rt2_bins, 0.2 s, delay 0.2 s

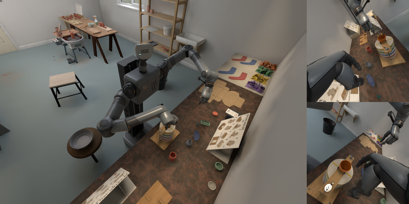R 426 -109 1039, -1 0 -100, 0 100 0, 48, tips 16 2 124, 27 90 125, 6 43 75, -13 40 67. L 512 220 1097, 1 0 -100, -34 94 0, 11, tips 17 -27 123, 25 -66 125, 6 -44 75, -13 -40 66. Base. Camera 659 -635 1859, -42 55 -72, 77 64 4

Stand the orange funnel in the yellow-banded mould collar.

0 150 98 129 129 128 106 127 128 128 128 128 128 128 128 128 128 128 128 128 128 128 128 128 128 128 225 128 128 128 128 128 128 128 128 128 128 128 128 128 128 128
